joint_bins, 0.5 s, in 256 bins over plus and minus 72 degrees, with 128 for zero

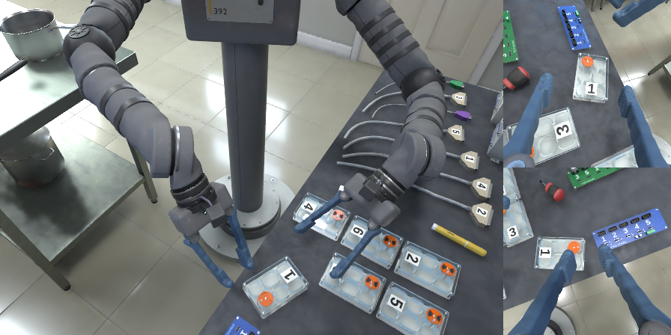R joints 83 9 -87 58 -113 62 -19, 738 66 147, 36 43 -83, 76 -65 0, 34. L joints 42 43 -33 87 -120 74 -53, 669 224 126, 45 -61 -65, -79 -61 2, 97. Camera 1019 126 756, -66 -7 -75, -10 99 0

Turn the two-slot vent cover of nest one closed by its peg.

done
